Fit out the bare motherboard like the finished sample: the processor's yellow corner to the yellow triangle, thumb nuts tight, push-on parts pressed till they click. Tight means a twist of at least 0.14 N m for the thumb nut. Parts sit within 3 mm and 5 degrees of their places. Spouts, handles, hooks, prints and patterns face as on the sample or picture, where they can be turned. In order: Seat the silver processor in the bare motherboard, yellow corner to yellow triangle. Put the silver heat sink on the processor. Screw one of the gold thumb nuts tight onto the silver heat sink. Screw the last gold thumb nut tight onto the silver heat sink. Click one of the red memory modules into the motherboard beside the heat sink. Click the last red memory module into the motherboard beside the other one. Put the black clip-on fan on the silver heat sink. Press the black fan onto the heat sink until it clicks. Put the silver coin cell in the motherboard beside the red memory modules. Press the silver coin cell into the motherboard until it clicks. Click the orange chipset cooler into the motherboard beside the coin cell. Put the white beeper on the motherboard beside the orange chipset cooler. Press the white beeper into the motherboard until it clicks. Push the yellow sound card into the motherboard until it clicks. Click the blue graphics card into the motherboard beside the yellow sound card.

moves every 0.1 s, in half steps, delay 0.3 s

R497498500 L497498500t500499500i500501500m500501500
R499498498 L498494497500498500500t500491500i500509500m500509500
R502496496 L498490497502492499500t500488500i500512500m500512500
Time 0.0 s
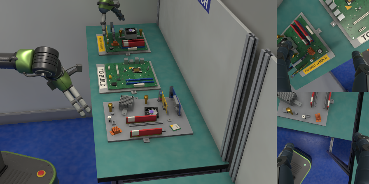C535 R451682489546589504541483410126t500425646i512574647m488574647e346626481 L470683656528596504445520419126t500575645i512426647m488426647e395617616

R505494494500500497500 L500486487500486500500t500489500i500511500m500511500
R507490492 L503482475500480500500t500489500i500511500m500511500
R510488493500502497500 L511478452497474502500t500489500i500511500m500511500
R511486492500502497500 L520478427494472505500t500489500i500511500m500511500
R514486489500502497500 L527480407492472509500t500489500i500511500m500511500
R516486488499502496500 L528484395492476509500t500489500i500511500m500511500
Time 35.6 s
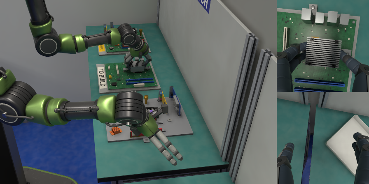C535 R526686439561579496528474407126t500425646i512574647m488574647e413649444 L502717614491594534598503517063t500541645i512461647m488461647e408660563

L497498500
L497484500i500498500m500498500
L497466500m500498500
L498454501
L497452500i500499500
L499466498t500500501
L499480498
hold
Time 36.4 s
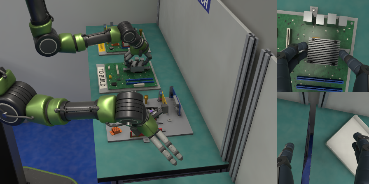C535 R526686439561579496528474407126t500425646i512574647m488574647e413649444 L501714614491594534598503517069t500544645i512458647m488458647e408660563

hold
hold
L497486500t500496500i500504500m500504500
L497474500500504500500t500488500i500512500m500512500
L498470497498514501500t500488500i500512500m500512500
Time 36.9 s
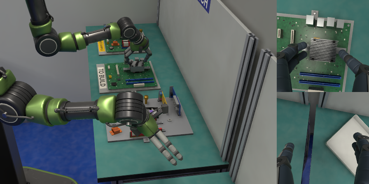C535 R526686439561579496528474407126t500425646i512574647m488574647e413649444 L502710614491594534598503517070t500544646i512457647m488457647e408660563

L495474494497524502500t500488500i500512500m500512500
L492480486495534506500t500488500i500512500m500512500
L489482476493542508500t500497499i500502499m500502499
L486482463493546508500t500487496i500510498m500510498
L482484451493548508500t500495500i500505500m500505500
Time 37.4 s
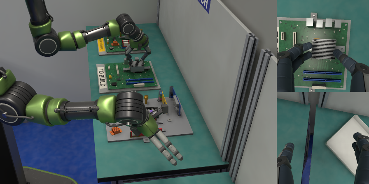C535 R526686439561579496528474407126t500425646i512574647m488574647e413649444 L501706613493594534599504509043t500531646i512470647m488470647e407660563

L477486437493548508500t500497501i500504501m500503501
L473488425493548508500t500499500i500501500m500501500
L469490413492546509500t500486495i500511497m500511497
L464492404492546509500t500496499i500504499m500504499
L463494395492546509500t500491497i500508498m500508498
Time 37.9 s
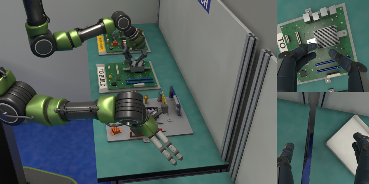C535 R526686439561579496528474407126t500425646i512574647m488574647e413649444 L499703604498595531597510478026t500522645i512479647m488478646e403660561

L460496392492548509500t500508503i500495502m500495502
L462498398492548509500
L467498407492548509500
L470498415492548509500
L471500419492548509500
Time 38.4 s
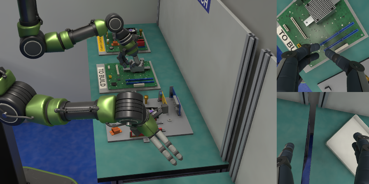C535 R526686439561579496528474407126t500425646i512574647m488574647e413649444 L492702584501596527584514447015t500516643i512484646m488484645e394660558

L471500422493546508500
L471500419493546508500
L466500410493548510500
L465502401493548510500
L465504401492548509500
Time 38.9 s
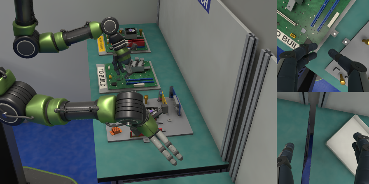C535 R526686439561579496528474407126t500425646i512574647m488574647e413649444 L486702567504598522561515422024t500521645i512480647m488480647e389660558

L467506404492548509500
L469510413492546509500
L472512423492546509500
L476516433492546509500
L479518443492548509500
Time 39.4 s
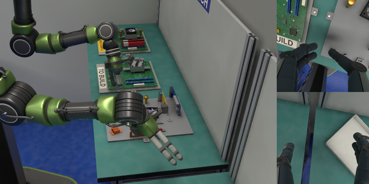C535 R526686439561579496528474407126t500425646i512574647m488574647e413649444 L480703548504599516531514406024t500521645i512480647m488480647e387659560

L484522452492544509500
L486524463493538508500
L488530471496526505500
L491534479
L492526486
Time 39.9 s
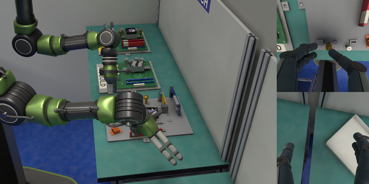C535 R526686439561579496528474407126t500425646i512574647m488574647e413649444 L475706536502599510499510401024t500521645i512480647m488480647e389660561

hold
hold
hold
hold
L498512501
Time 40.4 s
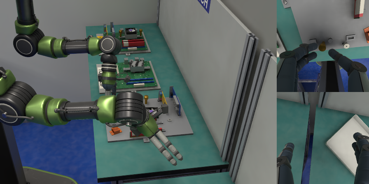C535 R526686439561579496528474407126t500425646i512574647m488574647e413649444 L474711532501600509491510401024t500521645i512480647m488480647e391660561

L498524501498500501500
L498532501
L498532501
L498522501
L497512500
hold
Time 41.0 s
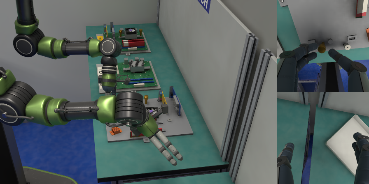C535 R526686439561579496528474407126t500425646i512574647m488574647e413649444 L474714532501600509491509401024t500521645i512480647m488480647e391660561

hold
hold
Lt500497500i500504500m500504500
Lt500496500i500505500m500505500
Lt500496500i500505500m500505500
Lt500496500i500505500m500505500
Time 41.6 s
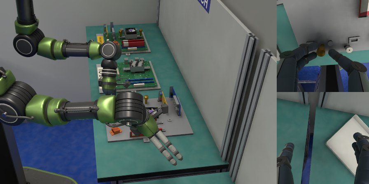C535 R526686439561579496528474407126t500425646i512574647m488574647e413649444 L474717532500600509491509401024t500521645i512480647m488480647e390660561

Lt500496500i500505500m500505500
Lt500496500i500505500m500505500
Lt500501500i500501500m500501500
Lt500493497i500506497m500506497
Lt500485493i500512495m500512495
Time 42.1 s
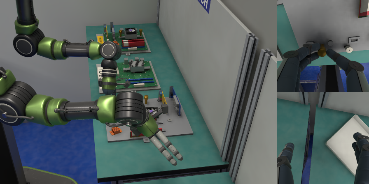C535 R526686439561579496528474407126t500425646i512574647m488574647e413649444 L474717532500600509491509401013t500516645i512486647m488486647e390660561

L500498500t500479490i500516493m500515493
L500486500499498498500
L498472501499494498500m500515493
L500460503500484500500i500516493
L500454507500474500500
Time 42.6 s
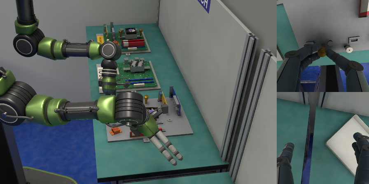C535 R526686439561579496528474407126t500425646i512574647m488574647e413649444 L474717532500600509491509401008t500514644i512488646m488488646e391660561

L505452514500462500500t500482492
L509452521500456500500
L514454532500452500500
L519456541500450500500
L526462553500448500500
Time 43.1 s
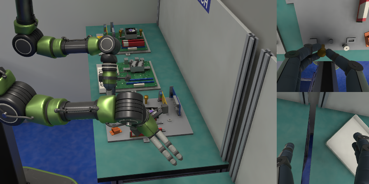C535 R526686439561579496528474407126t500425646i512574647m488574647e413649444 L475710533500600508503508400008t500513644i512488646m488488646e389660561

L530466563500448500500
L536472573502448499500
L540478582502448499500
L546484593502450499500
L549488604500450500500
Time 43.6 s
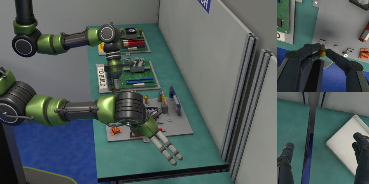C535 R526686439561579497528474407126t500425646i512574647m488574647e413649444 L479702541497600507536508407008t500513644i512488646m488488646e389660560

L549492604500450500500
L548496599500448500500
L544498594503448500500
L543498593503448500500
L543498593502450499500
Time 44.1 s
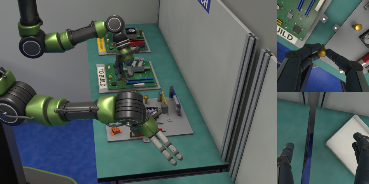C535 R526686439561579497528474407126t500425646i512574647m488574647e413649444 L487699558495600506564508423008t500513644i512488646m488488646e396660559

L545498592502450499500
L544498594502450499500
L547498598502448499500
L550500605500450500500
L554502610500450500500
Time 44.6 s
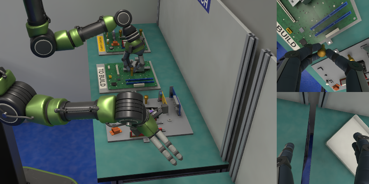C535 R526686439561579496528474407126t500425646i512574647m488574647e413649444 L498699578492600503588508454008t500513644i512488646m488488646e405660561

L554506610502450499500
L549510604502448499500
L542514591502448499500
L535516576503450500500
L528518559503452500500
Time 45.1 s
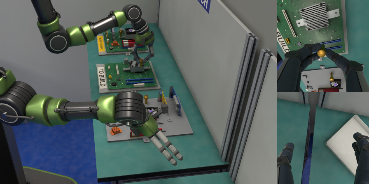C535 R526686439561579496528474407126t500425646i512574647m488574647e413649444 L508700599491600500599509487008t500513644i512488646m488488646e418658568

L521520544502458499500
L514526532502470499500
L510530523
L505524514
hold
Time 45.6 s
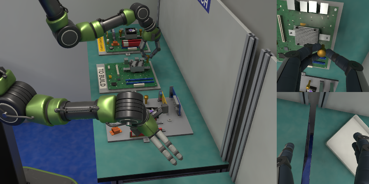C535 R526686439561579496528474407126t500425646i512574647m488574647e413649444 L516704614491600497597509521008t500513644i512488646m488488646e427655573

hold
hold
hold
hold
hold
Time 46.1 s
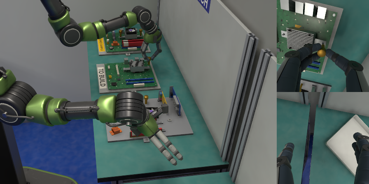C535 R526686439561579496528474407126t500425646i512574647m488574647e413649444 L518708617492600497596509528008t500513644i512488646m488488646e428654574

L496496498
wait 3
L496502498
L495508496502500499500
L495512496t500483492i500517492
L496512498
L497514500
L499516498
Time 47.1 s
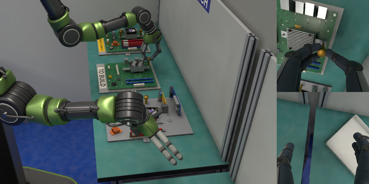C535 R526686439561579496528474407126t500425646i512574647m488574647e413649444 L517709617492600498596508528008t500513644i512488646m488488646e428655574

hold
hold
hold
hold
L499502498500518500500
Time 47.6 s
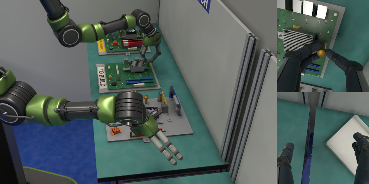C535 R526686439561579496528474407126t500425646i512574647m488574647e413649444 L517712617492600498596508528008t500513644i512488646m488488646e427655574

L499502498500538500500
L498502497500566500500
L498500497500588500500
L496500495500604500500
L496502495499610498500
